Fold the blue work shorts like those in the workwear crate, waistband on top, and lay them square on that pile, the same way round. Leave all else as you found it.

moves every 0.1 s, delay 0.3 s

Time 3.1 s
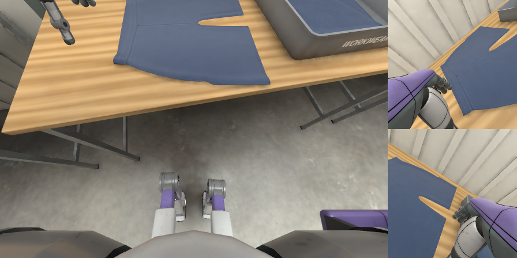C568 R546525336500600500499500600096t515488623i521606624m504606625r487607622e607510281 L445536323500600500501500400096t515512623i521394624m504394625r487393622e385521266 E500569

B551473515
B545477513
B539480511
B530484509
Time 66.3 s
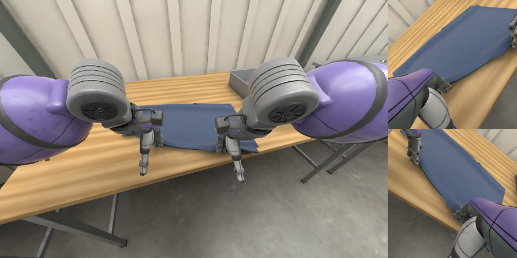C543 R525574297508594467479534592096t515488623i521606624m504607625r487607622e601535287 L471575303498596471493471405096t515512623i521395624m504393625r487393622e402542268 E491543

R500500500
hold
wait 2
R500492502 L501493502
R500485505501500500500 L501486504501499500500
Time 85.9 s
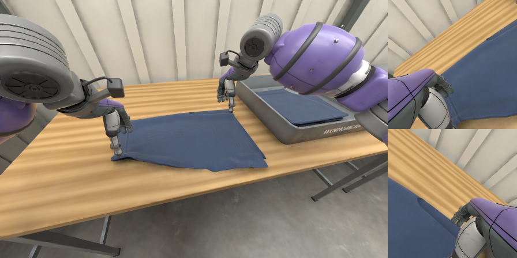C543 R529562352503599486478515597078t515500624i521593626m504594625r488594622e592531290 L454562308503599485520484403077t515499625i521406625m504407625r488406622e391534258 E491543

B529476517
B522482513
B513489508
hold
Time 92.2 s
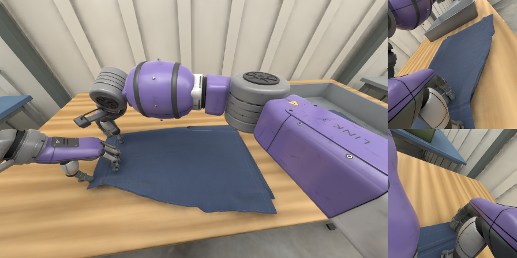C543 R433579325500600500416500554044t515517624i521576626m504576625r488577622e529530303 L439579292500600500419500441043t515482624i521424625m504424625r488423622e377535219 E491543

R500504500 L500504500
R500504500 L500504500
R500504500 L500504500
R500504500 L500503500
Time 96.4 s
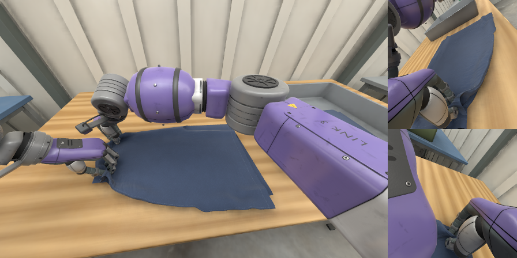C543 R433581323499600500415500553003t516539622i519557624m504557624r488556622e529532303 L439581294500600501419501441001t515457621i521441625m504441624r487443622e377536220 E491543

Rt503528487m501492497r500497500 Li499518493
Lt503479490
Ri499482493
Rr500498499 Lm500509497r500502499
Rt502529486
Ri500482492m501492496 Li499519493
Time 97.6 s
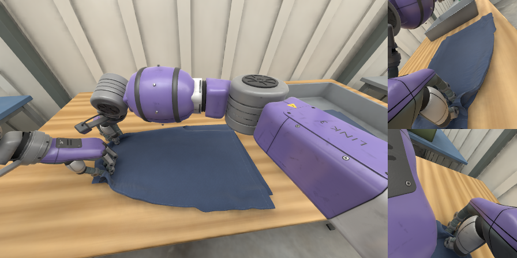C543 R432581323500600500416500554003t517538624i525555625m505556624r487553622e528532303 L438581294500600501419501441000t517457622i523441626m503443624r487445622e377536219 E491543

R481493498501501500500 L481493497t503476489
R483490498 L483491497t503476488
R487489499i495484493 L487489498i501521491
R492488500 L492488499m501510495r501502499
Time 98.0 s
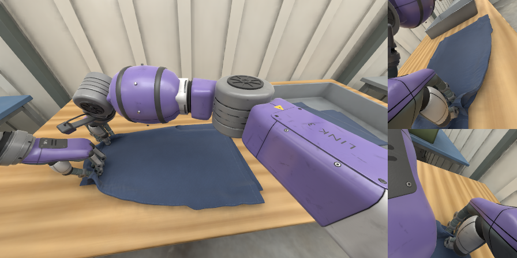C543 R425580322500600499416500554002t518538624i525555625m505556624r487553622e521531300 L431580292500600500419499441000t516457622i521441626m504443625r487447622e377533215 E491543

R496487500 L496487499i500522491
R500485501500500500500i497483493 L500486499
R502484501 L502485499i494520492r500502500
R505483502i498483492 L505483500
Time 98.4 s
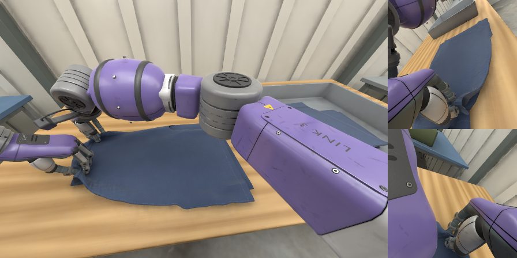C543 R420576321500600500416500554002t517539624i523556625m505556624r487553622e515529297 L425575291500600500419499441000t518456622i524441626m504443625r487447622e377530212 E491543

R507483502t503530485i498483492r500498500e507486503 L507483501t502476487
R509483503e509482503 L509483501i492518492
R510483503e509483503 L510484501t503475488
R510485502 L510486501
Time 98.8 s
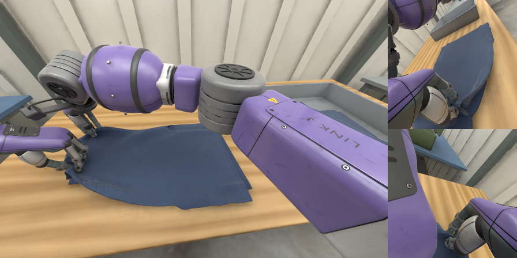C543 R420569321500600500416500554002t517538624i523555625m505556624r487553622e515525297 L426569291499600500419499441000t516456622i528444626m505443625r487448622e377530212 E491543

R510489502 L509489501t505476488i497520491m500511495r500502499
R507492502 L506493501i498521491m500512495
hold
Lt508476488
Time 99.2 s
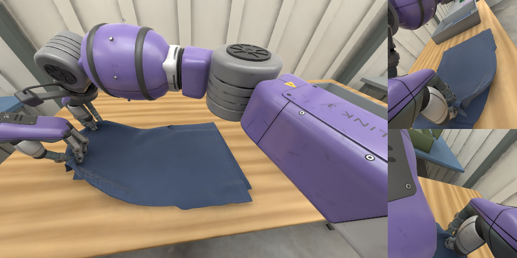C543 R424563322500600500416500554002t517538624i523555625m505556624r487552622e519519299 L429563292499600500419499441000t513455622i521442626m504442626r487448622e377531216 E491543

Lm502512494r500502500
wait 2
R498503500 L499503499
R496507499 L497506499
R494510499 L496510499
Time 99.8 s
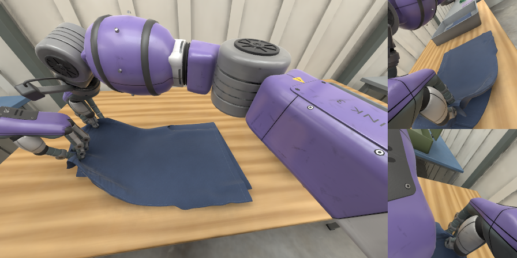C543 R425561322500600500416500554002t517539624i523555625m505556624r487552622e520518299 L431561292499600499419499441000t512455622i518441626m503442626r487449622e377531218 E491543

R494511499500499500500 L495511499
R493512499 L495513499
R493514499 L496513499500500499500
R494515499 L496515499
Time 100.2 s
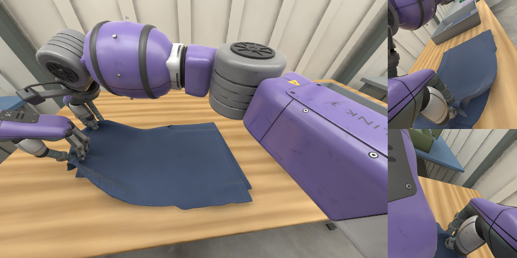C543 R424563322500600500416500554002t517539624i523555625m505556624r487552622e519519299 L430563292499600499419499441000t512455622i518441626m503442626r487449623e377531216 E491543

R495515499 L496515499
R495515499 L496515498
R496515500 L497514498
R497514500 L498513499
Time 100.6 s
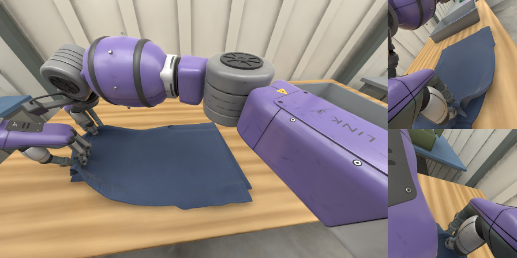C543 R421569321500600500415501553002t517539624i523555625m505556624r487552622e516522298 L428569292500600499419500441000t512455622i518441626m503442626r487449622e377531214 E491543

R497513500 L499512499
R498512500 L499511499
R498509500 L499509499
R499505500 Lt506483492i502517493m502509495r500499499
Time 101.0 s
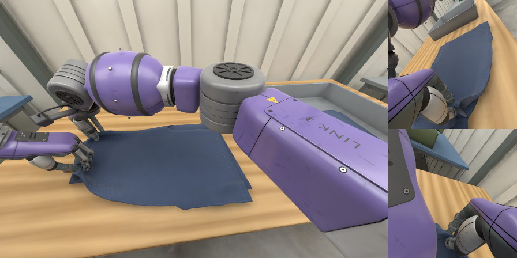C543 R420575321500600500415500553002t517538624i523555625m505556624r487552622e515526297 L427575291500600499419500441000t512455622i518442626m503442626r487449623e377531212 E491543

Lt504498499i503507497m501503498r500494499
Lt503509502i502500499m501499499r501493500
Lt502511502i501499499m500498499r501492500
Lt502510502
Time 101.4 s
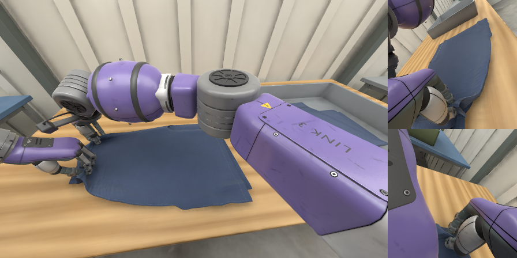C543 R419579321500600500415500553002t517538624i523555625m505556624r487551622e514528297 L427578291500600499419500441000t512455622i518442626m503442626r487449622e377531212 E491543

Lt502508502i501497500m500497500r500496500
Lt500506501i500494500m500494500r500494500
Lt500502500i500497500m500497500r500497500
L500499500t499505499i500493500m500493500r500493500
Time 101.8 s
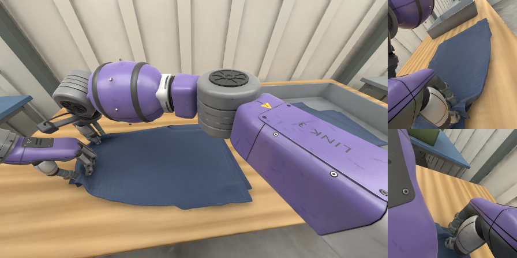C543 R419579321500600500415500553002t517539624i523555625m505556624r487551622e514528297 L427578291500600499419500441010t515466624i521441625m504440625r488440622e377531212 E491543

L500497500t500501499i500498500m500499500r500498500
L500496500t500506500i500493500m500494500r500494500
L500496500t500502500i500498500m500498500r500498500
L500497500t500508500i500493500m500492500r500493500
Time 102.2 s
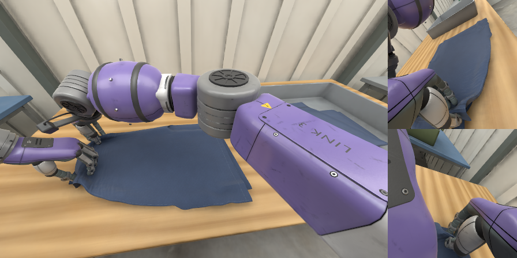C543 R419579321500600500415500553002t517539624i523555625m505556624r487551622e514528297 L427578291500600499419500441020t515471624i521436625m504435625r488435622e377531212 E491543

L500497500t500502500i500498500m500498500r500498500
L500497500t500507500i500493500m500493500r500493500
L500497500t500510500i500490500m500491500r500491500
L500498500t500509500i500491500
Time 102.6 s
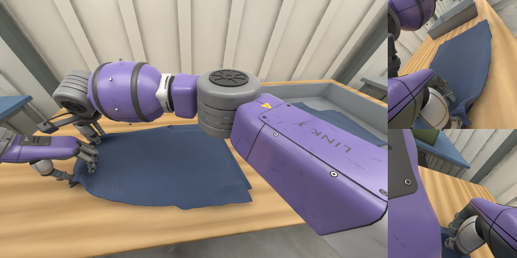C543 R419579321500600500415500553002t517539624i523555625m505556624r487551622e514528297 L427576291500600499419500441031t515476624i521430625m504430625r488430622e377531212 E491543

hold
L500499500
hold
hold
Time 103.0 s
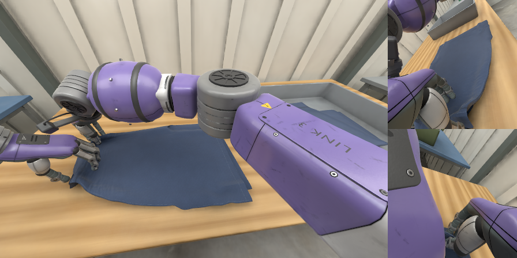C543 R419579321500600500415500553002t517539624i523555625m505556624r487551622e514528297 L427575291500600499419500441051t515486624i521420625m504420625r488420622e377531212 E491543

hold
L499501501500505500500
L498501501501510500500
L497502502501513500500
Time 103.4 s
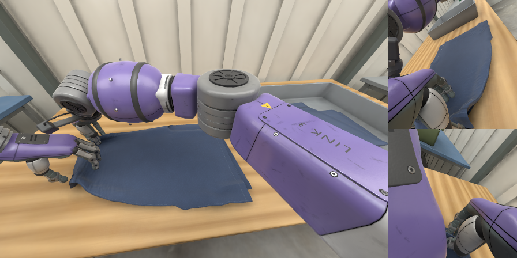C543 R419579321500600500415500553002t517539624i523555625m505556624r487551622e514528297 L427575291500600499419500441054t515487624i521419625m504419625r488419622e377531212 E491543

L497503502500512500500
L498505501500509500500
L499506501500505500500
L500506501
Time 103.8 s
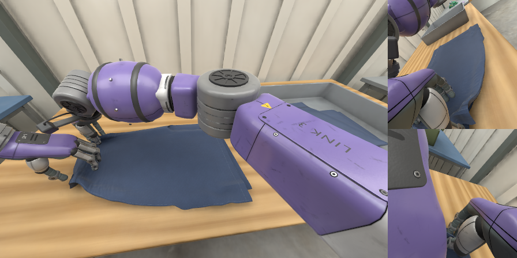C543 R419579321500600500415500553002t517539624i523555625m505556624r487551622e514528297 L426576291500600500412500453054t515487624i521419625m504419625r488419622e377532214 E491543

L501507501
L501507500
L501506500
hold
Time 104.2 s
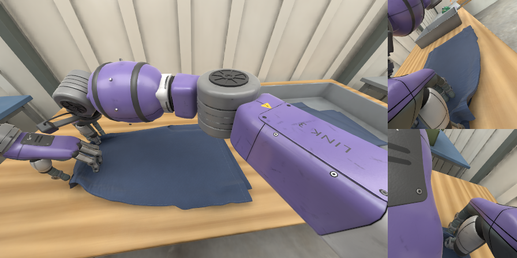C543 R419579321500600500415500553002t517539624i523555625m505556624r487551622e514528297 L425578292500600500409501459054t515487624i521419625m504419625r488419622e377534216 E491543

hold
hold
L500501500
L500503500
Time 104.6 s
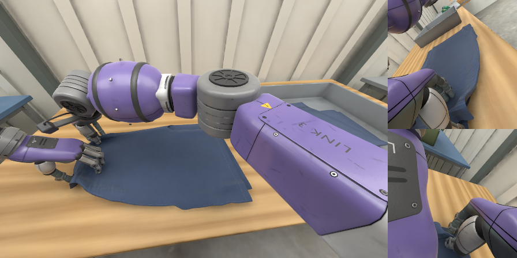C543 R419579321500600500415500553002t517539624i523555625m505556624r487551622e514528297 L426580292500600500409500459054t515487624i521419625m504419625r488419622e377535216 E491543

L500504500
L500504500
L500505500
L500506500
hold
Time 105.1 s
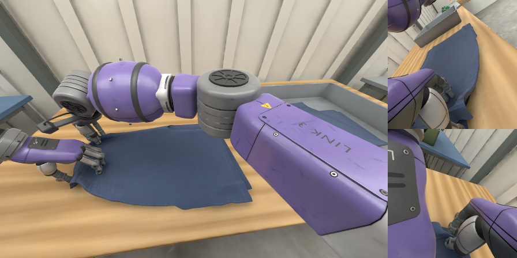C543 R419579321500600500415500553002t517539624i523555625m505556624r487551622e514528297 L426581292500600500409500459054t515487624i521419625m504419625r488419622e377535216 E491543

hold
L499504500m500499501
Lm500498501
Li499499501
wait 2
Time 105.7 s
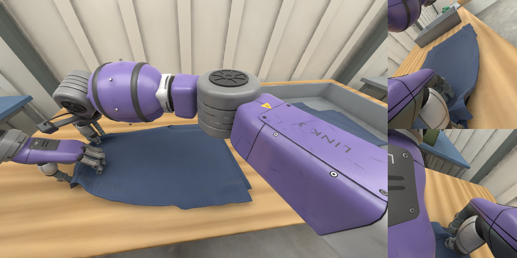C543 R419579321500600500415500553002t517539624i523555625m505556624r487551622e514528297 L426581292501600501409501459054t515488624i521419625m504419625r488419622e377535216 E491543

L499505500
hold
Li500498500
Lt501500501m500498501
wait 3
Lm500498501
hold
Lt500500499
hold
Lm500497501
hold
Lt500498500i500501500m500500501r500504500
L500504500t500493500i500504500m500502500r500506500
Lt501488499i500507499m500503499
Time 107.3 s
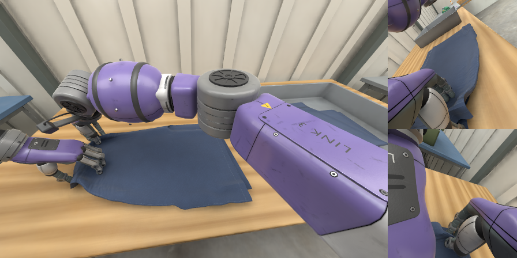C543 R419579321500600500415500553002t517539624i523555625m505556624r487551622e514528297 L426581292501600501409502459054t515488624i521419626m504419625r488419622e377535216 E491543

L500505500t501488499m500504499
Lt501487498i499509499m500505500r500503500
Lt500493499r500504500
Lt500495499m500504500r500504500
L499505499t499499500m500504500r500504500
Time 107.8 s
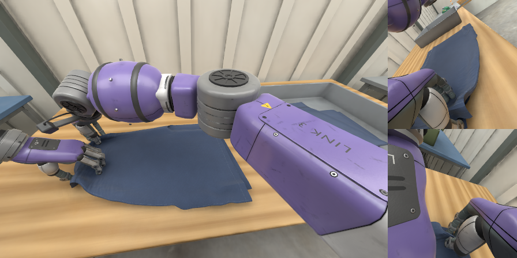C543 R419579321500600500415500553002t517539624i523555625m505556624r487552622e514528297 L426581292501600501409502459042t516479624i521422625m504421624r488424622e377535216 E491543

Li500505500
L499505499r500502500
L499505500t500495499i500507499m500504500r500502500
Lt501491499i500509499m500505500
L499505499t501485496i500513498m500507499r500502500
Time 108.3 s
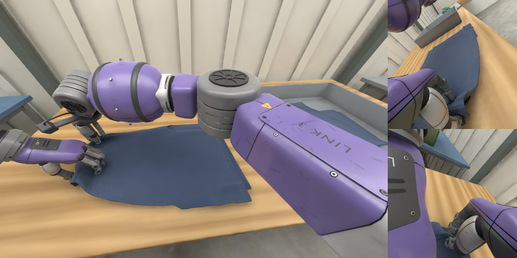C543 R419579321500600500415500553002t517539624i523555625m505556624r487552622e514528297 L426581292501600501409502459032t516473623i521426625m504426624r488430622e377535216 E491543

L499505499t501486496i500513498m500507499r500502500
Lt501487496i500513498m500507499r500503500
Lt500494499i500509499r500504500
L499505499i500507499m500505500r500504500
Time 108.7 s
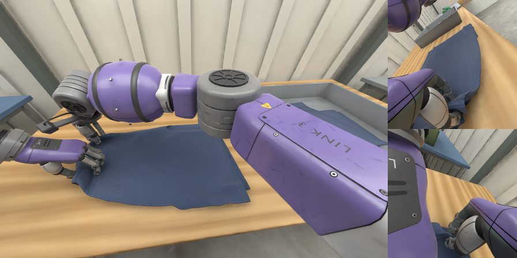C543 R419579321500600500415500553002t517539624i523555625m505556624r487552622e514528297 L427581293501600501409502459016t516463621i521432624m504431624r488432622e377535216 E491543

Lt500499500r500504500
L499505500m500504500r500504500
Lt500499500
L499505499t500494498i500508498m500504499r500503499
L499505499t500493498m500504499
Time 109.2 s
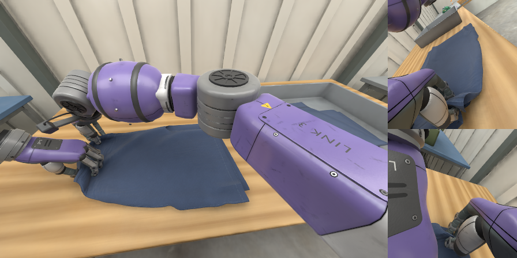C543 R419579321500600500415500553002t517539624i523555625m505556624r487552622e514528297 L427582293501600501409502459006t516458620i521438624m504436624r488437622e377535217 E491543

Lt501486494i499512496m500506498
Lt502484493i499513496m501506498r500502500
L500505500t502482492i499514495m501507498r500502500
Lt502481491i499514495r500502500
Lt502480491i499515495m500507498r500502500
Lm500507498r500502500
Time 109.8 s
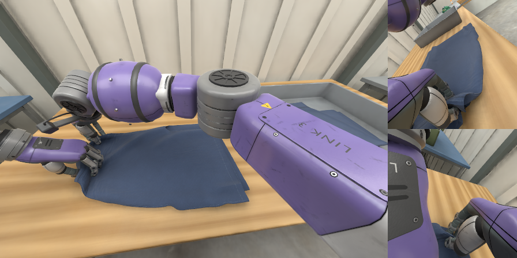C543 R419579321500600500415500553002t517539624i523555625m505556624r487551622e514528297 L427582293501600501409501459003t516458621i521440624m504439624r488440621e377536217 E491543

L500504500i500516494r500502500
Lt503479490i500517494m500508497r500503500
L501505500t503478490
hold
Lt503477489m501508497r500502500
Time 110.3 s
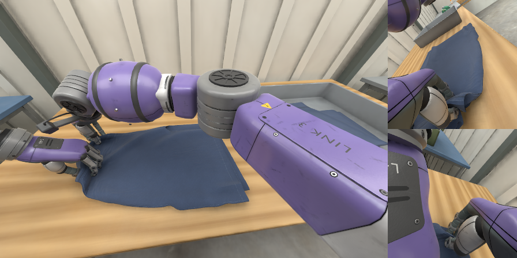C543 R419579321500600500415500553002t517539624i523555625m505556624r487551622e514528297 L427581293501600501409501459002t516458621i521441624m504441624r488442622e377536217 E491543

Li498517493r500502500
L500504499
hold
Lm500508497r500502499
L500505500
hold
Lt504476489i501518493
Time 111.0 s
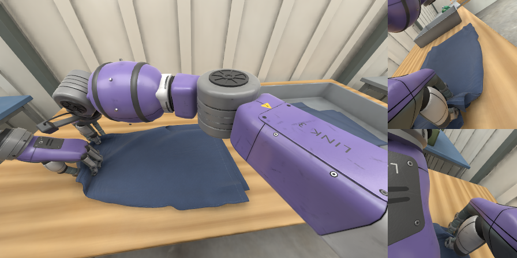C543 R419579321500600500415500553002t517539624i523555625m505556624r487551622e514528297 L428581293501600501409501459001t515458622i519441625m504443624r487445622e377536217 E491543

hold
R500499501 L500503500
R501496501 L500499499t503476488m500509497r500502500
R501492501 L500495499
R502489501 L501490499499500501500t502475488i497518493m501509496
R502487500 L502487500i497518493r500503499
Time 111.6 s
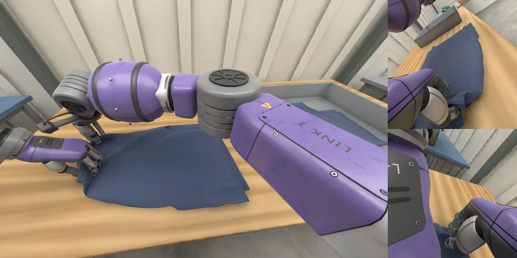C543 R419578321500600500415500553002t517539624i523555625m505556624r487551622e514528297 L427581293500600501409501459001t517458622i522441625m504442625r487445622e377536217 E491543

R503486501 L502485500i498519492m501509495
R504486501 L503484499t503475487m500509496
R505485502 L504482499
R506485502 L505482500500499500500
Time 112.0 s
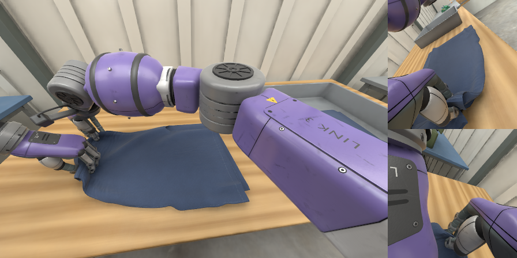C543 R420574321500600500415500553002t517539624i523555625m505556624r487551622e515525297 L428577293500600500409499459000t515457622i519442625m504443625r487446622e377535218 E491543

R507485502 L506483501
R508485502 L507483501500499500500i500520492
R509486502 L508484501500498500500
R509488502 L508485501m501509496
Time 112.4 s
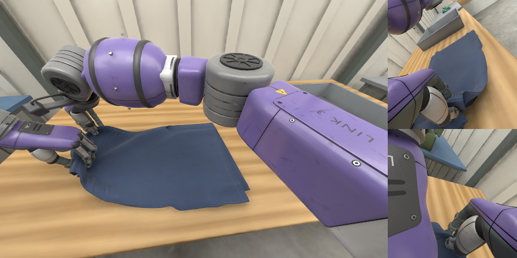C543 R422568322500600500415500553002t517539624i523555625m505556624r487551622e517522298 L430570293500600500409500458000t515457622i520442625m504443625r487446622e377535219 E491543

R509489502 L509487501500498500500t504474487
R508491502 L508489501500498500500r501503499
R507492502 L507490501500498500500
R505494501 L505493501m501510496
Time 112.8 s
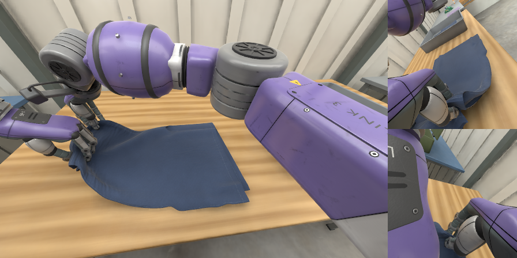C543 R425562322500600500415500553002t517539624i523555625m505556624r487551622e520519299 L433563293500600500410500457000t515457622i519442626m504444625r487446622e378535223 E491543

R503497501 L503497500
Lm501510495
Li501520492
Lt504473486
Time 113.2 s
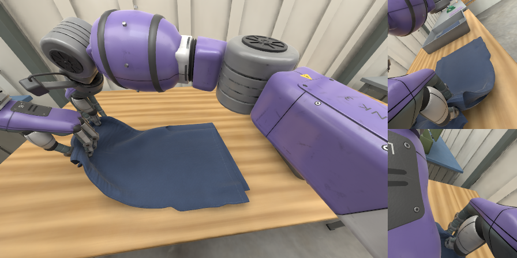C543 R428559323500600500415500553002t517539624i523555625m505556624r487551622e523517300 L435560294499600500411499455000t515458623i519442626m504444626r487447622e378535225 E491543

hold
hold
Lr500503499
Li493516493
